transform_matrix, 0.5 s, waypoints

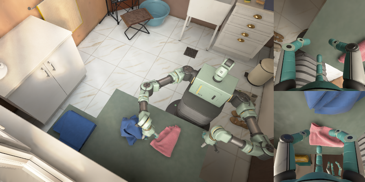R 594 -204 929, -4 25 -97, -94 32 12, 59, tips 0 -38 147, 33 19 147, -33 19 146. L 404 155 908, 1 0 -100, 97 -26 1, 59, tips 0 37 147, 32 -18 147, -32 -19 146. Base. Camera 930 -106 2183, -41 -27 -87, -56 83 0
right matrix: -0.343 -0.938 -0.042 0.594 -0.914 0.323 0.247 -0.204 -0.218 0.123 -0.968 0.929; gripper: 0.059; thumb: 0.000 -0.038 0.147; index: 0.033 0.019 0.147; middle: -0.033 0.019 0.146
left matrix: 0.260 0.966 0.007 0.404 0.966 -0.260 0.001 0.155 0.003 0.006 -1.000 0.908; gripper: 0.059; thumb: 0.000 0.037 0.147; index: 0.032 -0.018 0.147; middle: -0.032 -0.019 0.146
base: 0.000 0.000 0.000

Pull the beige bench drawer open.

right matrix: -0.343 -0.938 -0.042 0.594 -0.914 0.323 0.246 -0.204 -0.217 0.123 -0.968 0.929; index: 0.033 0.019 0.146
left matrix: 0.275 0.961 0.006 0.404 0.961 -0.275 0.001 0.156 0.003 0.006 -1.000 0.908; thumb: 0.000 0.038 0.147; index: 0.033 -0.018 0.147; middle: -0.031 -0.018 0.146
base: -0.021 0.078 -0.258
